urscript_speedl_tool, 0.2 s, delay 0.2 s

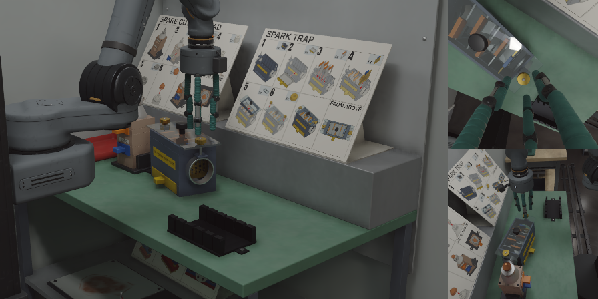R -57 436 1665, -1 100 0, 92 1 38, 50. Camera 625, 0 29 96, 100 -1 0

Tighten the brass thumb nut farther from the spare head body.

speedl(in_tool([-0.045, -0.111, -0.126, 0.00, 0.00, 0.00]), a=5)
rq_move(155)
